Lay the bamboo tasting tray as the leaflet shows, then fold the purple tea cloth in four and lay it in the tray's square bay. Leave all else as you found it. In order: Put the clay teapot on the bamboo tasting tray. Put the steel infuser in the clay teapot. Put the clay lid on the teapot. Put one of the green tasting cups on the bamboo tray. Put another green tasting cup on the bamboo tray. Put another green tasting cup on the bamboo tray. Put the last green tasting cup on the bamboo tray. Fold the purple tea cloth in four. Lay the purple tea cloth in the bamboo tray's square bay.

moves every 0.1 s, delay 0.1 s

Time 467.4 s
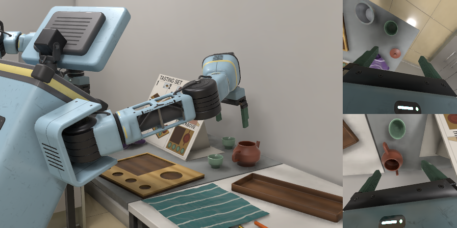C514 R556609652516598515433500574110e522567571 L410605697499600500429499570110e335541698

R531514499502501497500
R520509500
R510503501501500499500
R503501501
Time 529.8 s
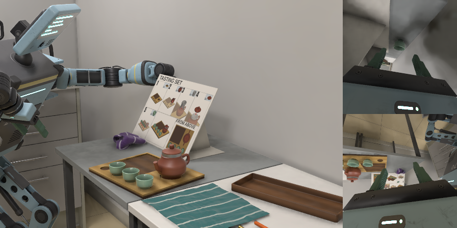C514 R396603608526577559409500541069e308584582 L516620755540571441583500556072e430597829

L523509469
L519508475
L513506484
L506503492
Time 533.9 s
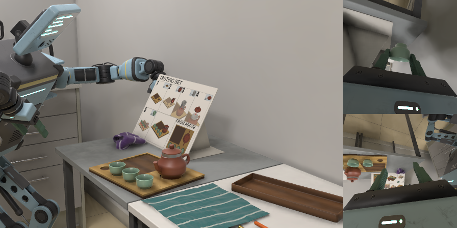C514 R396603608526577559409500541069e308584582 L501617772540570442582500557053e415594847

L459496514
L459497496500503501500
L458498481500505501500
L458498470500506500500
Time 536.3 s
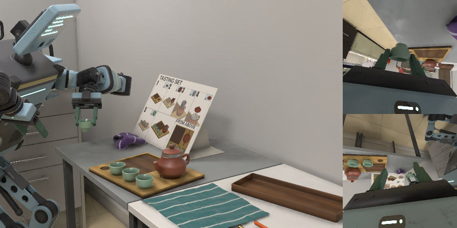C514 R396603608526577559409500541069e308584582 L419616683503571430600500505053e443599792

hold
hold
hold
hold
B500497503
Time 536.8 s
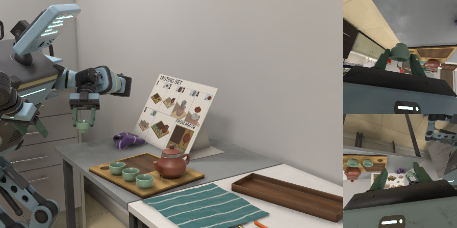C514 R396603608526577559409500541069e308584582 L418616680503571429600500504053e443599789

B499493507
B499487513
B499482517
B498478522
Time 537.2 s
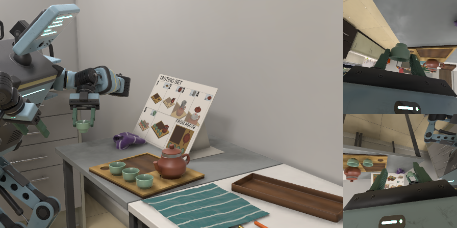C514 R397603607525577559408500539069e310584579 L418616680504571429600500506053e441599789

B498474526
B498470530
B498467533
B498465535
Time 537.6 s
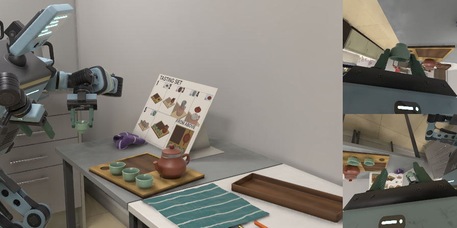C514 R402603603520577561405500532069e318584569 L417616677509571430599500513053e432599788

B498463536
B498463537
B498463537
B497464536
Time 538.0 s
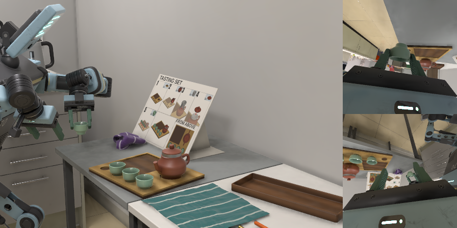C514 R410603597514577563402500521069e330584555 L417616673517571431597500524053e420599785

B497465535
B498467533
B498470530
B498473526
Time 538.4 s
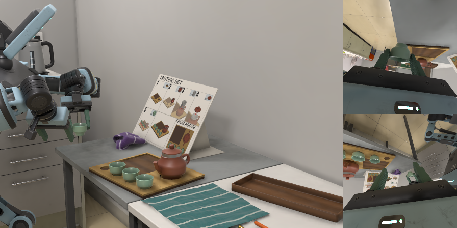C514 R418603593507577564401500511069e343584542 L417616669524571434594500534053e408599780

B499478522
B499482518
B499488513
B499493507
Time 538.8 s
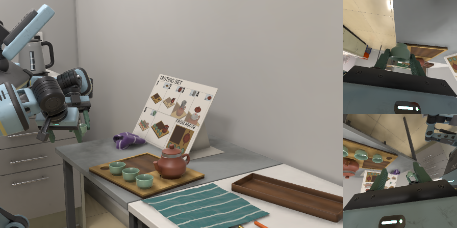C514 R424603591503577564400500504069e352584535 L417616666528571435592500540053e401599777

B500497503
B501497504
B501493508
B502488513
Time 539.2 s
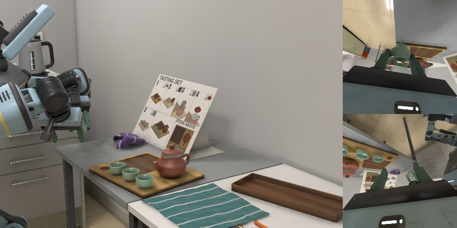C514 R425603591502577564400500502069e354584533 L418616666530571436591500542053e399599776

B503483518
B504478523
B504474527
B505471530
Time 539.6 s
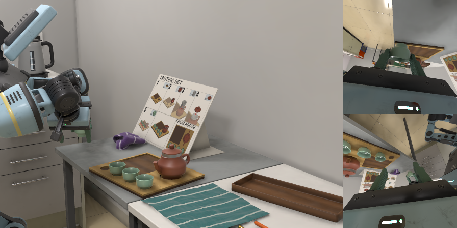C514 R431603591498577564400500497069e363584529 L420616665533571437589500546053e396599774

B506469534
B507467536
B507464539
B507463540
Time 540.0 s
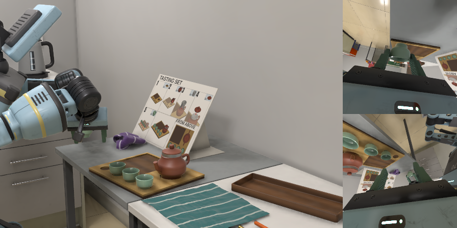C514 R442603590492577564401500488069e381584523 L424616663539571441584500555053e389599770

B507462541
B507462541
B507463541
B507464539
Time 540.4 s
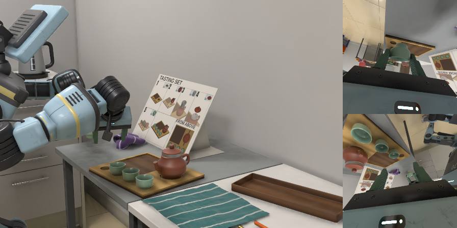C514 R456603591484577562403500476069e404584517 L429616661546571446576500565053e382599763

B507465537
B507468535
B506471532
B505474528
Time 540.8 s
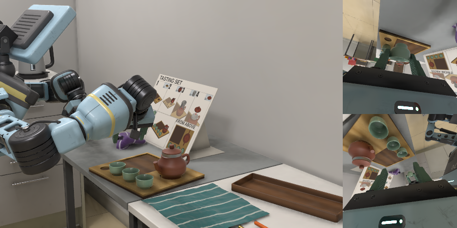C514 R470603593477577560406500465069e425584514 L434616660551571452569500573053e376599756

B504477524
B503481520
B502486516
B502491511
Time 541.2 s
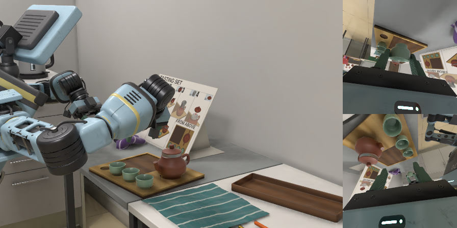C514 R478603596473577558409500458069e440584513 L438616660555571456563500578053e373599751

B501495505
hold
hold
hold
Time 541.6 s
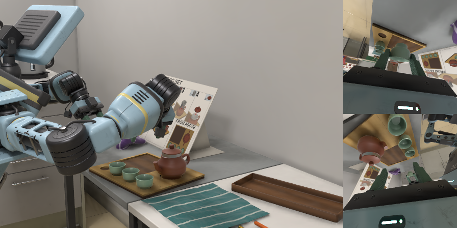C514 R480603597472577558410500456069e444584513 L439616660556571457561500579053e372599749

hold
hold
hold
L501502493
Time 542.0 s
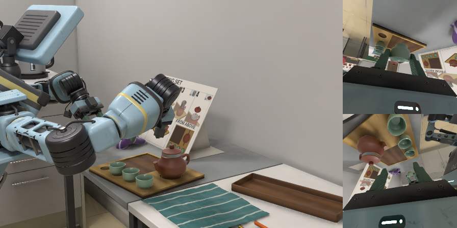C514 R480603597472577558410500456069e444584513 L439616660556571457562500579053e372599750

L503505485500501500500
L506509474500502500500
L509512464500503500500
L511515456500504500500
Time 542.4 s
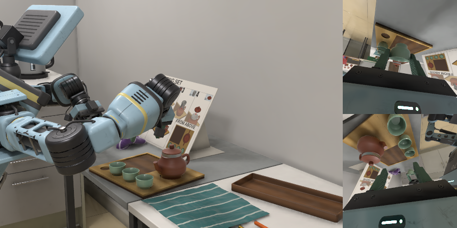C514 R480603597472577558410500456069e444584513 L441619652555571455563500578053e376600746

L511516453500504500500
L509515458500503500500e524506469
L507513467500502500500e517505476
L504512480e509506485
